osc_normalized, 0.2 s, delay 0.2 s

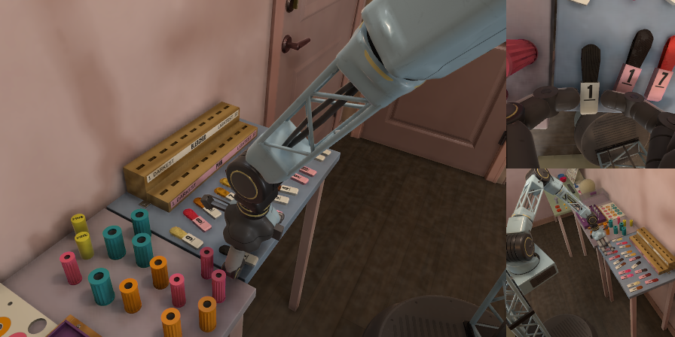R 678 152 812, 10 -19 -98, -24 -96 16, 24, tips 0 -25 158, 30 123 159, 0 22 160, -30 123 158. Camera 582 703 1464, 13 -79 -60, -98 -19 5

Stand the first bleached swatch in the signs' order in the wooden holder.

[0.040, -0.009, 0.046, 0.118, 0.079, 0.008, 0.69, 0.000, 0.000, 0.000, 0.000, 0.000, 0.000, 0.000, 0.000, 0.000, 0.000, 0.015, -0.011]
